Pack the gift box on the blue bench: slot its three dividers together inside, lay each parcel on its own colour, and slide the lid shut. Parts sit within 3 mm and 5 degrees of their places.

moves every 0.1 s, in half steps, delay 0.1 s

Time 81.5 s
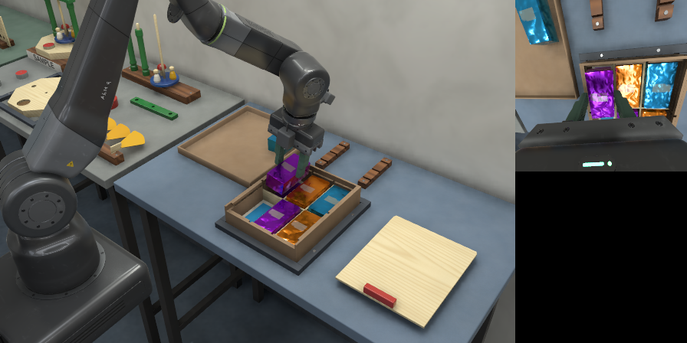C537 R512674487487599511574517435048e455552462

R496522501
R497506500
hold
hold
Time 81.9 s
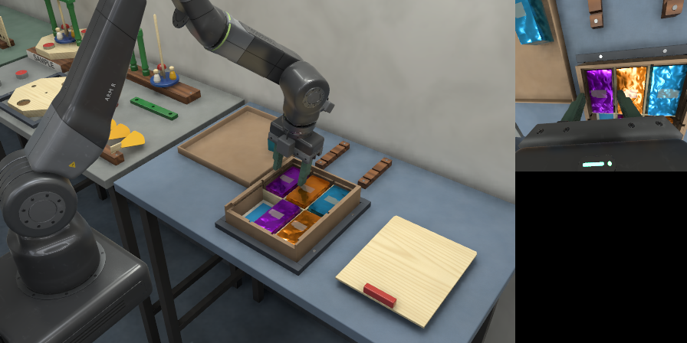C537 R512679488487599511574517435059e458554463

hold
R499484501
R497470508
R498466538497498497500
R499474574494498494500
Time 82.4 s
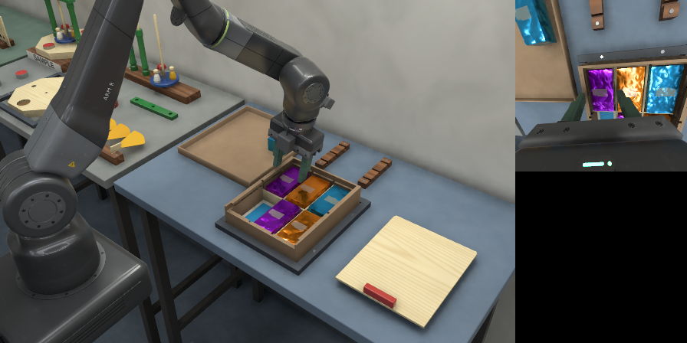C537 R512676488487599511574517435059e456552463

R500486606494496491500
R500494623493496490500
R501498630493496490500
R500500629493496490500
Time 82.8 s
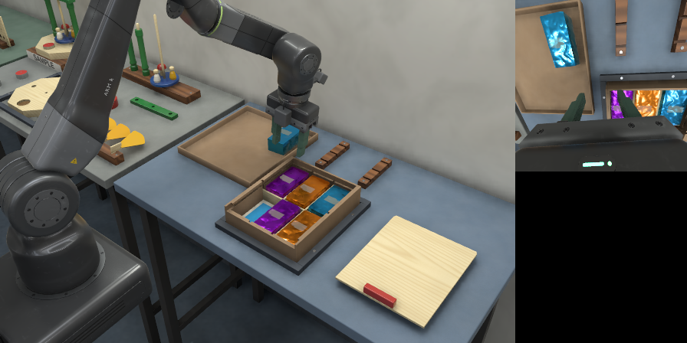C537 R513672512493600505577509436059e452557477

R501500616493496490500
R502502599494496491500
R499510562
R498518530500498497500
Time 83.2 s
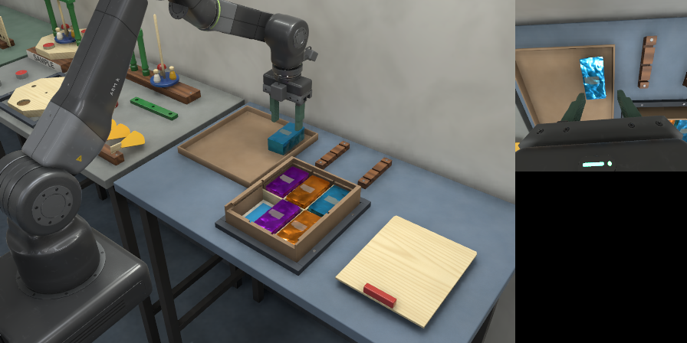C537 R513673534499600500579501438059e451563487

R501514507
hold
R499500499
hold
